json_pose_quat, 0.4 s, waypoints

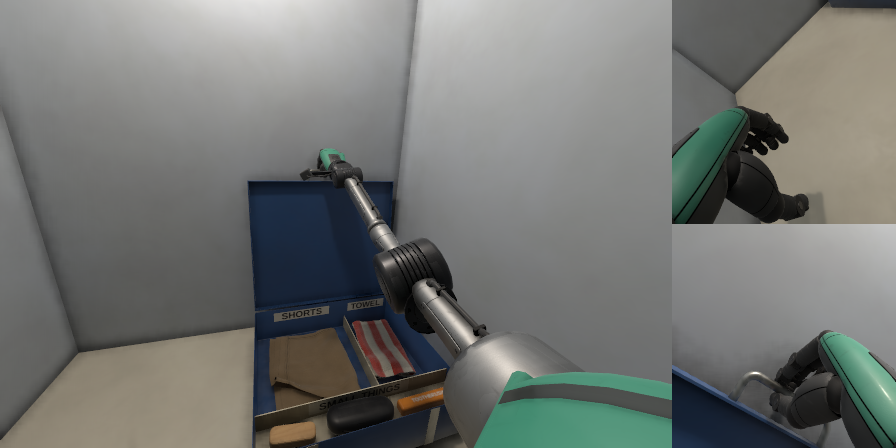R 759 -595 588, 80 -37 -48, 43 -21 88, 0, tips 15 37 124, 20 51 124, 5 52 124, -13 53 122, -28 51 109. L 493 228 135, 11 -7 -99, -82 56 -13, 62, tips 15 -8 124, 21 -85 126, 4 -86 125, -13 -86 122, -28 -88 109. Base. Head -42 14. Camera 98 -63 658, 70 -65 -29, -67 -74 4
{"right": {"position": [0.759, -0.595, 0.588], "rotation": [0.429, 0.726, 0.461, 0.276], "gripper": 0.000, "thumb": [0.015, 0.037, 0.124], "index": [0.020, 0.051, 0.124], "middle": [0.005, 0.052, 0.124], "ring": [-0.013, 0.053, 0.122], "little": [-0.028, 0.051, 0.109]}, "left": {"position": [0.493, 0.228, 0.135], "rotation": [0.034, -0.465, 0.883, -0.057], "gripper": 0.062, "thumb": [0.015, -0.008, 0.124], "index": [0.021, -0.085, 0.126], "middle": [0.004, -0.086, 0.125], "ring": [-0.013, -0.086, 0.122], "little": [-0.028, -0.088, 0.109]}, "base": [0.000, 0.000, 0.000], "head": [-0.734, 0.246]}

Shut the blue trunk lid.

{"right": {"position": [0.758, -0.595, 0.591], "rotation": [0.429, 0.727, 0.459, 0.277], "thumb": [0.017, 0.054, 0.117], "index": [0.020, 0.043, 0.121], "middle": [0.004, 0.050, 0.123], "ring": [-0.012, 0.050, 0.121], "little": [-0.027, 0.049, 0.109]}, "left": {"gripper": 0.063, "thumb": [0.015, -0.007, 0.124], "index": [0.021, -0.086, 0.125], "ring": [-0.012, -0.085, 0.122], "little": [-0.027, -0.088, 0.109]}}
